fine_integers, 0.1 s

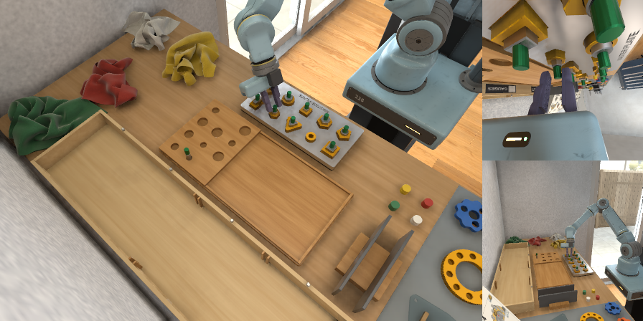R 457 -170 62, 13 52 -84, -97 24 0, 19. Base. Camera 918 157 737, -35 -36 -87, -68 73 -3
45740,-17005,6189,-16301,20905,4783,1855,0,0,0

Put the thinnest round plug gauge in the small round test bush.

45940,-17034,7191,-16276,20959,4724,1855,1,17,0
